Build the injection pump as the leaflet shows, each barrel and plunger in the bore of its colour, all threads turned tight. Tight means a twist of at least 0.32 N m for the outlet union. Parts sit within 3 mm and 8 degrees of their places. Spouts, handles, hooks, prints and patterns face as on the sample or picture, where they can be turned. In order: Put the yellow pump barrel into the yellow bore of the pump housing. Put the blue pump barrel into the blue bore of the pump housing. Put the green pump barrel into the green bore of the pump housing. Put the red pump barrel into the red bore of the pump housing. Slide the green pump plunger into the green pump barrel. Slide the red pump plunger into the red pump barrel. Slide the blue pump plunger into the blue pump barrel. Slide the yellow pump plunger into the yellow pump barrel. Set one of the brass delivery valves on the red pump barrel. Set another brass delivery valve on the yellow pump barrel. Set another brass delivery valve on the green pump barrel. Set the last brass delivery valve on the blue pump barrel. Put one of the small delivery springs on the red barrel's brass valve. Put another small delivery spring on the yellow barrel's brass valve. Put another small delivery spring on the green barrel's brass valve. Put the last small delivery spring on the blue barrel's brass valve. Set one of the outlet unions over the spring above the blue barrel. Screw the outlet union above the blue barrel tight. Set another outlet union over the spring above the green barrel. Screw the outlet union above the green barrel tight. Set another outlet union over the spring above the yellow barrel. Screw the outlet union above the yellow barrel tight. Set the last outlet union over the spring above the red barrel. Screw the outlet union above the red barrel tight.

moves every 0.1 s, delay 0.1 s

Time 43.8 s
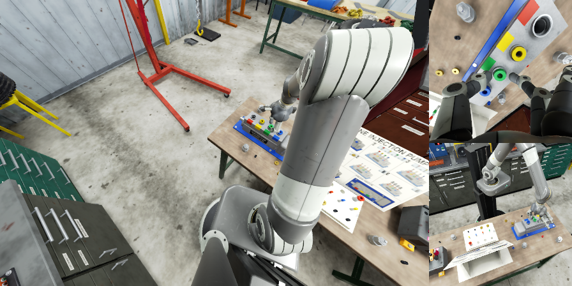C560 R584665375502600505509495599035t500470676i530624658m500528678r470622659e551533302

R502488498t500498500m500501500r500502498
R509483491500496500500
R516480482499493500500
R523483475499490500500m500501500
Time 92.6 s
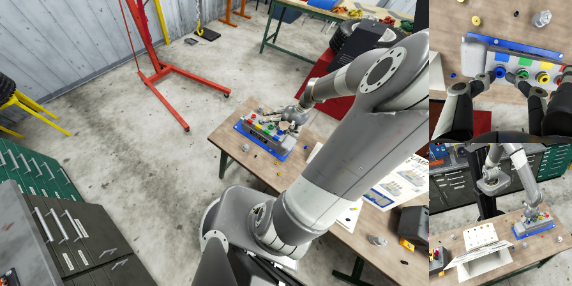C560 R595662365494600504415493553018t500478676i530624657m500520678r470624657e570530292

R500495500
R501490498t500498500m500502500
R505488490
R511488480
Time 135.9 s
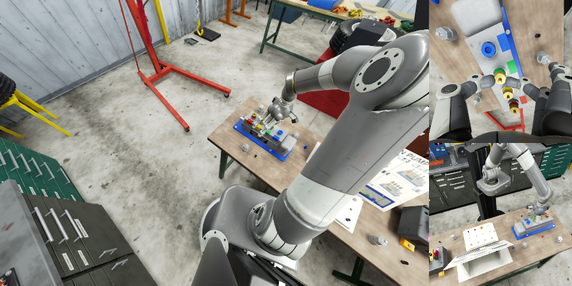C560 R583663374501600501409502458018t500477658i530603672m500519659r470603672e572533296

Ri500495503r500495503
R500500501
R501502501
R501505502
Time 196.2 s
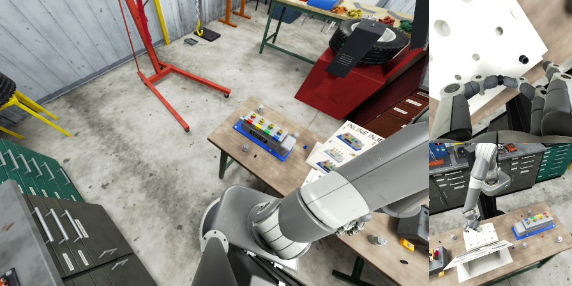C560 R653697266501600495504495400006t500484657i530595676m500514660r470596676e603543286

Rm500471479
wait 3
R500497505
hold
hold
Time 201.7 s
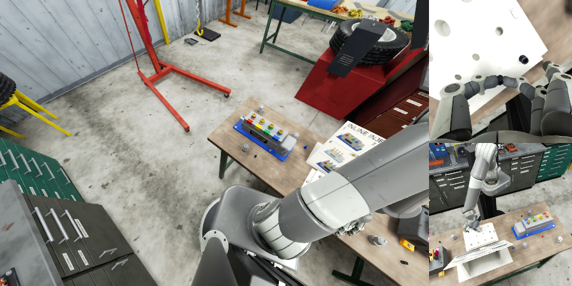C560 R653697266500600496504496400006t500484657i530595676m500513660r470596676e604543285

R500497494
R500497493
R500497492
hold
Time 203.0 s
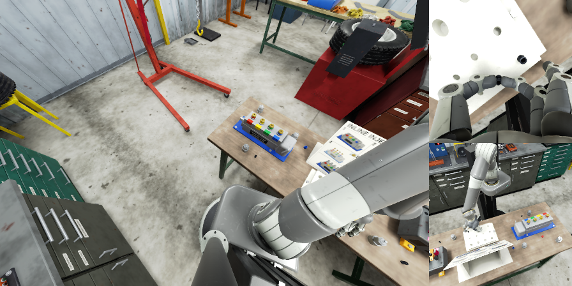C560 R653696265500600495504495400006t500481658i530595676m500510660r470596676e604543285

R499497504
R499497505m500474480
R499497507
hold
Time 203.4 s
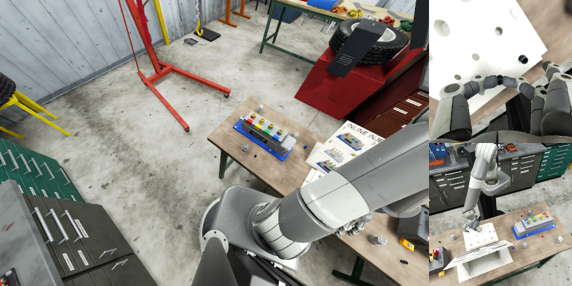C560 R653696266501600495504495400006t500483657i530595676m500513660r470596676e604543286

Rt500516490m500471478
hold
hold
hold
hold
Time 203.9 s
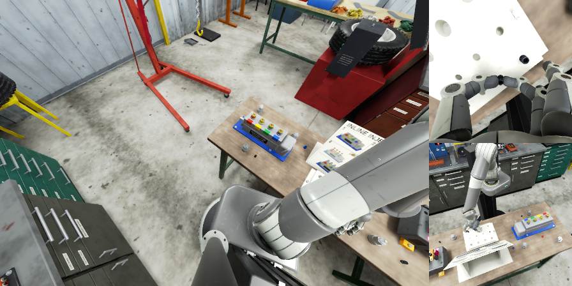C560 R653696266501600495504495400006t500485657i530595676m500514661r470596676e603543286

hold
R500497502
R500496499
R500496499t500515490m500470477
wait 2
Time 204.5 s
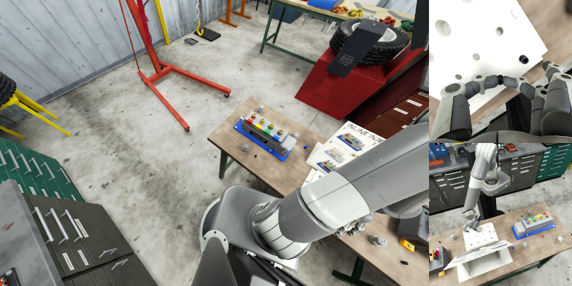C560 R653696266500600496504496400006t500484658i530595676m500513661r470596676e604543285

hold
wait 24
R500496498
R500496496
R500497495
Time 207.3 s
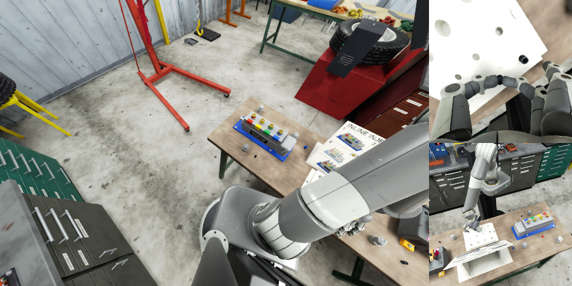C560 R653696266500600496504496400006t500483658i530595676m500513661r470596676e604543285

R500497494
R500496493
R500496493
R500497493
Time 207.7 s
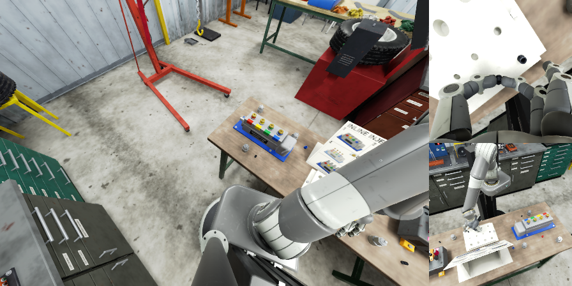C560 R653696264500600496504496400006t500481659i530595676m500510660r470596676e604543284

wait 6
R500496497
R499496500t500520488m500475479
R499496503
R499496506
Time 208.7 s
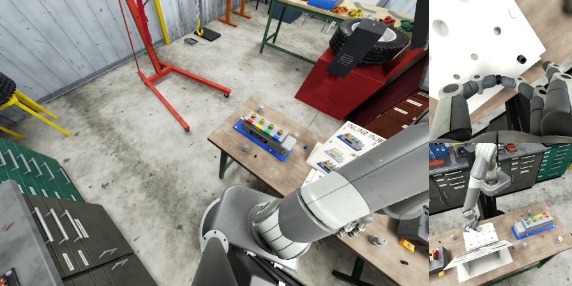C560 R653696265500600495504495400006t500481659i530595676m500510660r470596676e604543285

R499496508
R499496510t500517489m500472477
hold
Rt500515488m500471478
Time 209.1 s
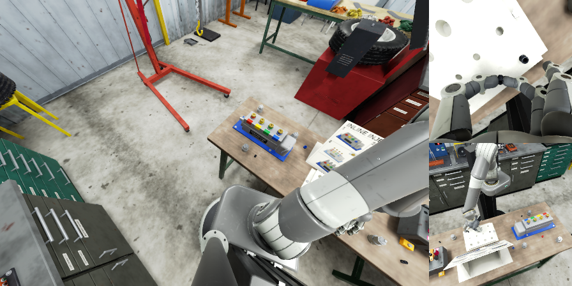C560 R653696267500600495504495400006t500485658i530595676m500514661r470596676e603543287

hold
hold
hold
hold
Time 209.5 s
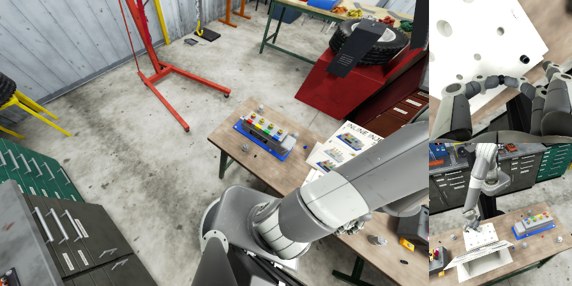C560 R653696267500600496504496400006t500486657i530595676m500515661r470596676e603543287

hold
R500496502
R500495498
R499495498
hold
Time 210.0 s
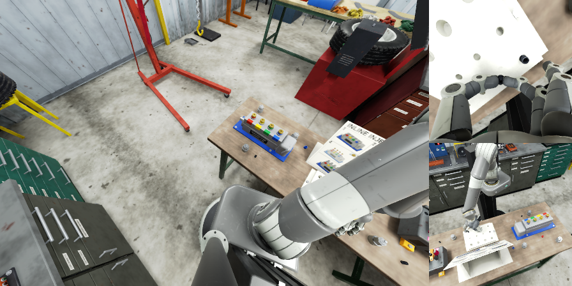C560 R653696266500600496504496400006t500485658i530595676m500514661r470596676e603543285

hold
hold
hold
hold
hold
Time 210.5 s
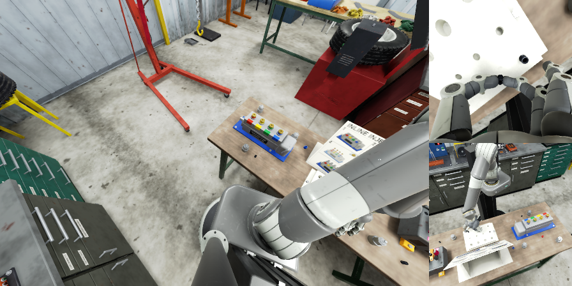C560 R653696266500600495504495400006t500484658i530595676m500513661r470596676e603543286

hold
hold
Rt500517488m500472480
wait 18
R500496497
R500496495
R500496493
R500496492t500518487m500474481
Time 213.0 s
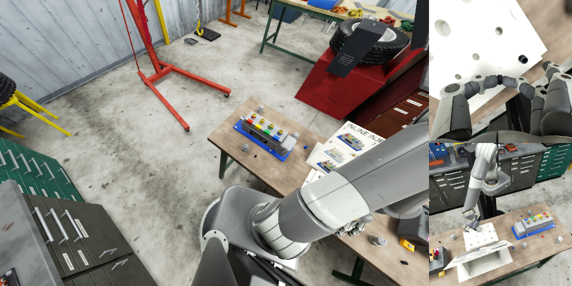C560 R653696265500600496504496400006t500483658i530595676m500512661r470596676e604543285

R500496491
R500496491t500518488m500473479
R499500497
hold
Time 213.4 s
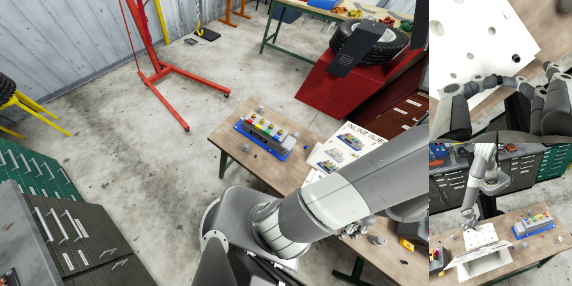C560 R653695263501600495504495400006t500483657i530595676m500512660r470596676e604542284

hold
hold
hold
hold
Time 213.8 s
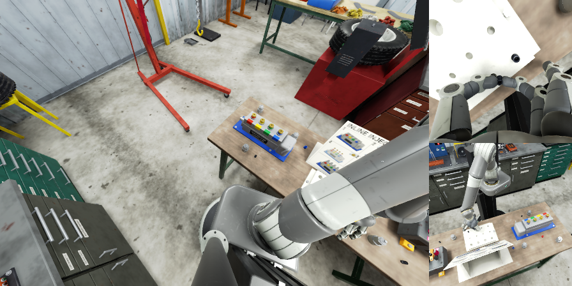C560 R653695262500600496504496400006t500483657i530595676m500512660r470596676e604542284

hold
R500497500t500514492i500499500m500477483r500499500
R500496500t500511494m500481487
Rt500509495m500484489r500499500
R500499500t500508496m500486491
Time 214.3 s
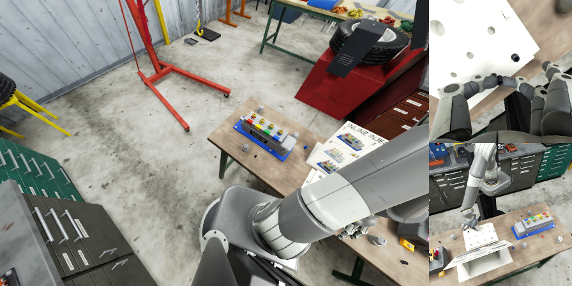C560 R653694262500600496504496400006t500483657i530594677m500512660r470595676e603542284

Rt500507497m500487492
Rt500506497i500501500m500488492
R500499500m500489493
R499494501t500505498
R498487503m500490494
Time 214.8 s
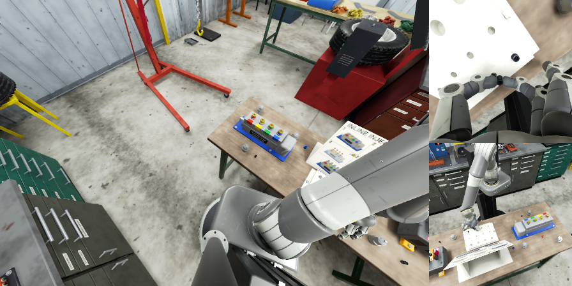C560 R653694262500600496504496400007t500482657i530595676m500513660r470594677e603542284

R492479512
R484473522
R477474533t500505498
R473477540
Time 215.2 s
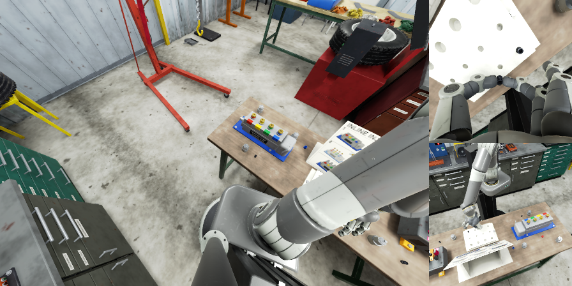C560 R649686268501600496504496400007t500482658i530595676m500513660r470594676e593536285

R471481543
R470483543
R470485543
R469486544
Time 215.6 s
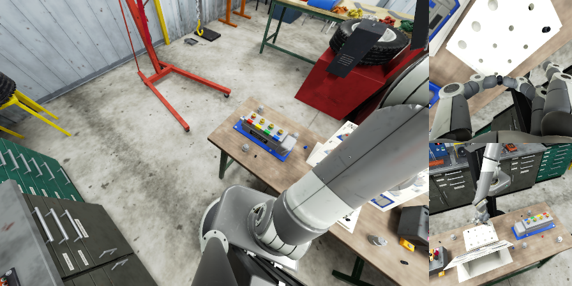C560 R637676286501600496504496400007t500482658i530595677m500513660r470594676e575530287

R469488544500500501500
R470488544
R471488544
R470488544
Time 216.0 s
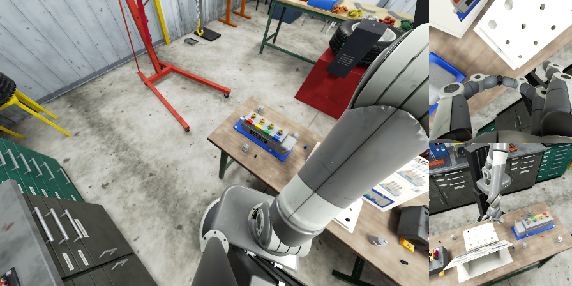C560 R623671305501600495503495400007t500482658i530595677m500513660r470594676e562527288

R469488544e483498497
R469488545
R470488544
R470488544
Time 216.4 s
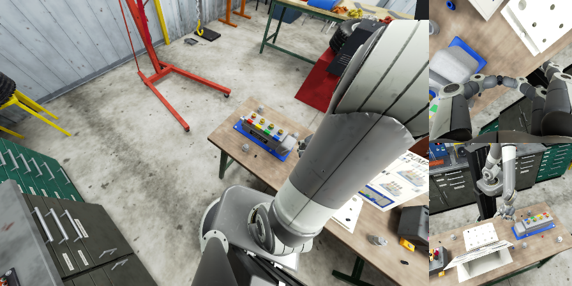C560 R609665325501600495503495400007t500482658i530595677m500513660r470594676e553526287

R469489544
R469489544
R470489544
R470489544
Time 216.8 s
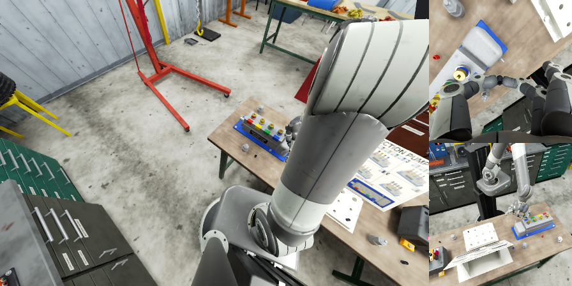C560 R596660344501600495503495400007t500482658i530595677m500513660r470594676e546527290

R470489544
R470489544
R469490544
R469492545
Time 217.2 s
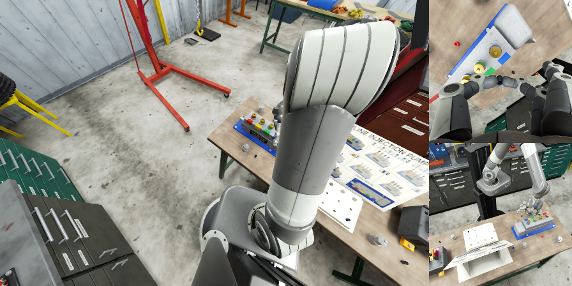C560 R582655364500600495503495400007t500482658i530595677m500513660r470594676e540531297

R469494545
R470498544
R473505539
R477512532
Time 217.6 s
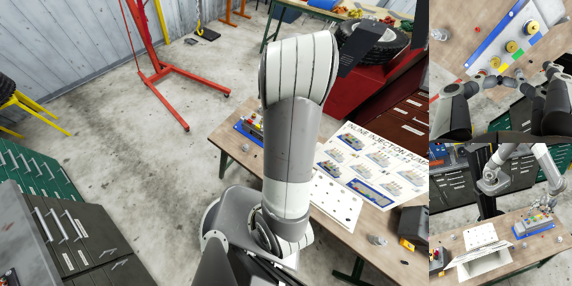C560 R568652384500600495504495400007t500482658i530595677m500513660r470594676e533538306

R487514520
R496513508
R500508501
hold
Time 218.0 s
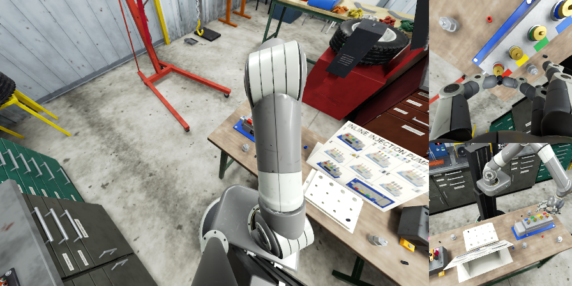C560 R561658393500600495504495400007t500482658i530595677m500513660r470594676e530545314

hold
hold
hold
hold
hold
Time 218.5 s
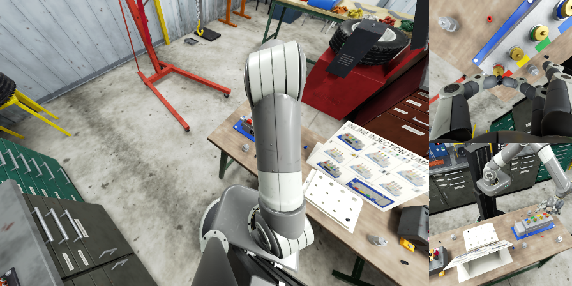C560 R561658393500600496504496400007t500482658i530595677m500513660r470594676e530545314

R500504501
R500508502
R501509502
R501507501
R500506499
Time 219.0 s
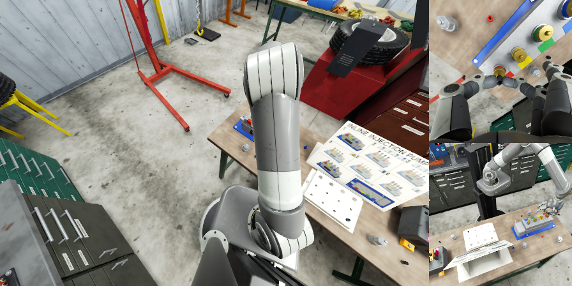C560 R561661394500600495504495400007t500482658i530595677m500513660r470594676e530546315

R500507499
hold
hold
hold
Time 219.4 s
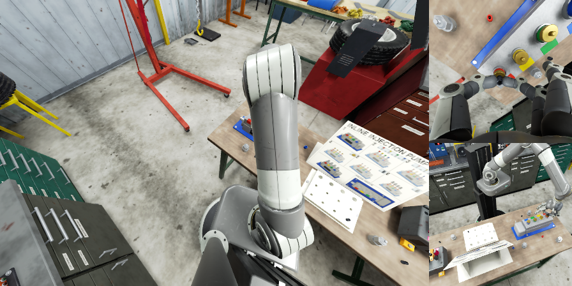C560 R561664394500600495504495400007t500482658i530595677m500513660r470594676e530547316

Rt500503499m500493496
Rt500501500m500497499
Rt500499500m500501500
Rt500498500m500502500
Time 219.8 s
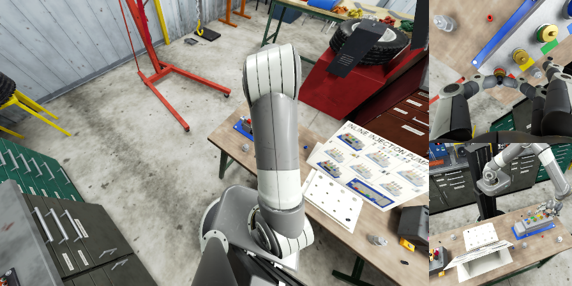C560 R561664394500600496504496400009t500482658i530595677m500514660r470594676e530547316

Rt500497499m500503499
Rt500496499m500504499
R500500500t500494500i500515492m500507500r500515492
Rt500497500i500517491m500505500r500517491
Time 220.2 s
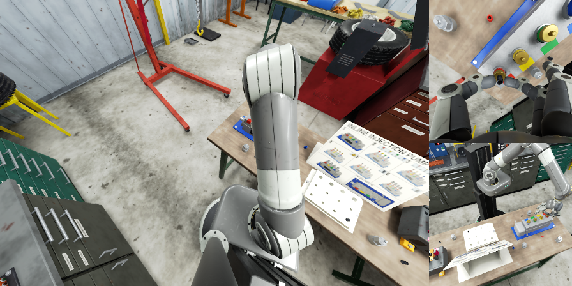C560 R561664394500600496504496400015t500478657i530595676m500517660r470594676e530547316

Ri500517490r500517490
Ri500516489r500516489
Ri500513490r500514489
Ri500510492
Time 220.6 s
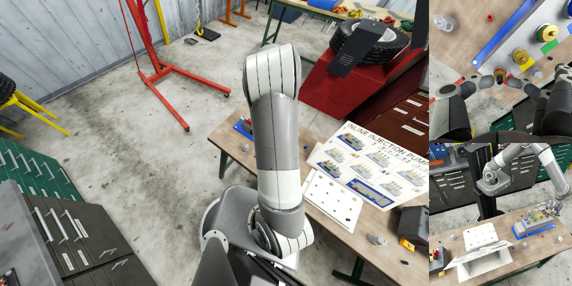C560 R561664394500600496504496400022t500476657i530617664m500521660r470616664e530547316

Ri500505495r500506495
Ri500504496
Ri500504496
R500499500i500503497
R500494500
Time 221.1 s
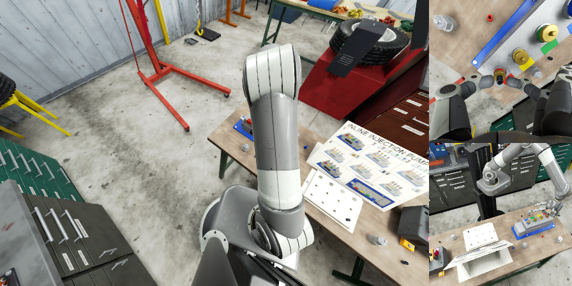C560 R561664394500600496504496400022t500476658i530621661m500521660r470624657e530547316

R502487498t500499500m500502500
R509482488500499500500i500503497
R517480476500498500500i500503497
R525485465500498500500i500503497
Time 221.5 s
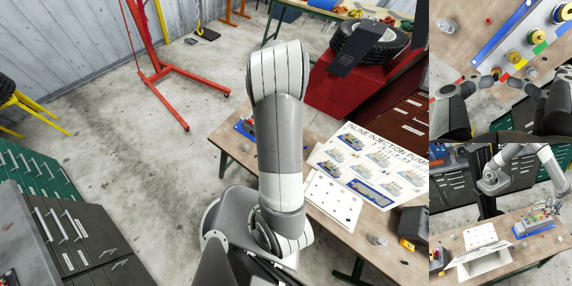C560 R564658390500600496505496400024t500475657i530619662m500523660r470624657e531544313

R531494458i500506494
R533501456499499500500
R533504456i500507494
R533506456499499500500
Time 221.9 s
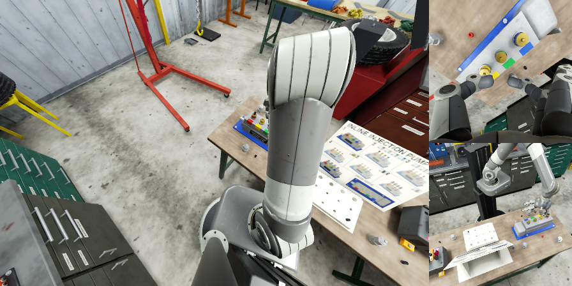C560 R577656372500600496507496400025t500475657i530619662m500523660r470624657e537535303

R532507456500499500500i500503497
R532508456500499500500i500503497
R532508456499498500500i500503497
R532508456i500503497
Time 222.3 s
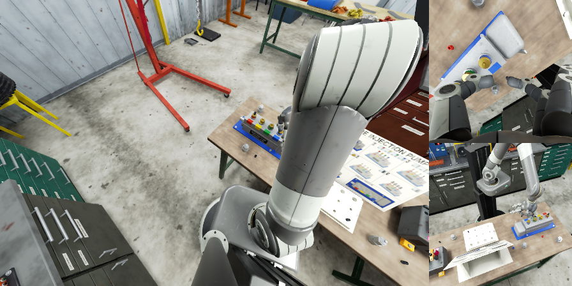C560 R592659353500600496509496400025t500475657i530620661m500523660r470624657e544529295

R532508456499499499500i500505496
R533508456
R532508457500499500500
R532508457500498500500
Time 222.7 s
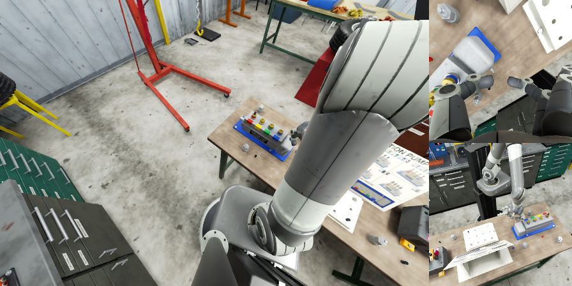C560 R606663333500600496511496401025t500475657i530623659m500523660r470624657e551526289

R532508456
R532508456499499499500
R532508457
R532508456499499500500
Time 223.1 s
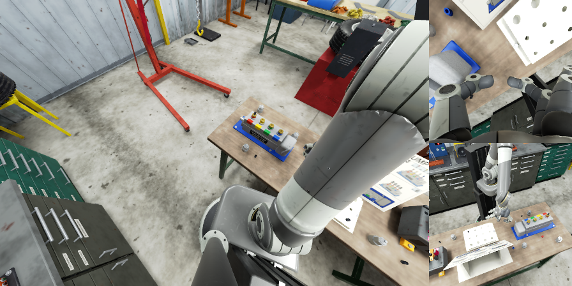C560 R621666314500600496513496401025t500475657i530624658m500523660r470624657e559526287

R533508456
R532508456500499499500
R532508457500499499500
R532509456
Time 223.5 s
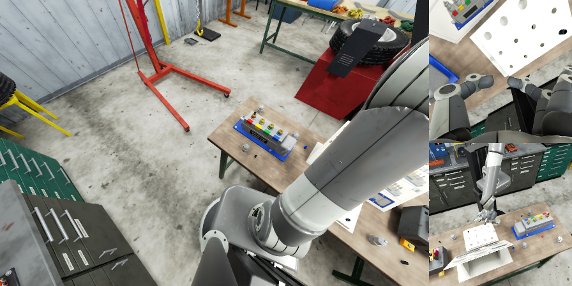C560 R635670295500600496515496401025t500475657i530624658m500523660r470624657e569527286

R532510457499499500500
R532511457
R532512457500499499500
R531515457500499499500
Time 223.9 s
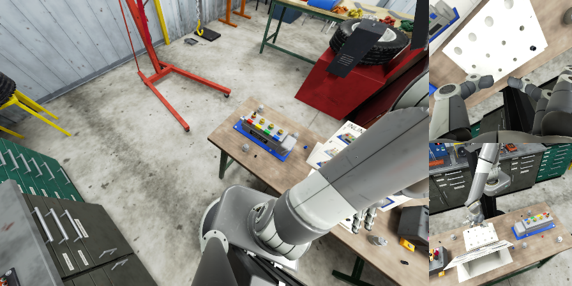C560 R650675275500600496517496401025t500475657i530624658m500523660r470624657e583531286

R530518459499499499500
R526521465500499499500
R520523472500499499500
R512520482
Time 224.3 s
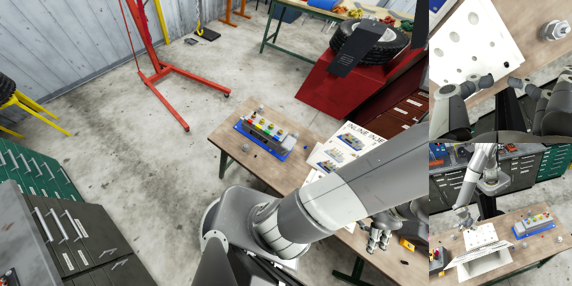C560 R662684258500600496518496402025t500475657i530624658m500523660r470624657e599539282

R505514493
R501507499
R500502500
hold
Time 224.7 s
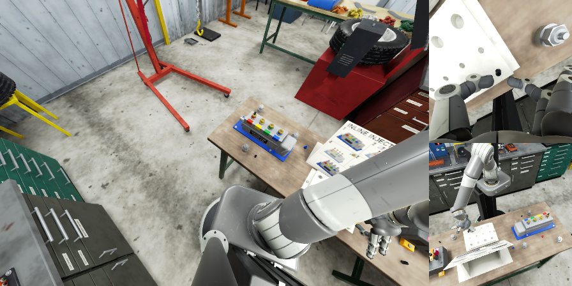C560 R665689255500600496519496402025t500475657i530624658m500523660r470624657e607543281

hold
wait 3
R499503501
R499508502
R500514501
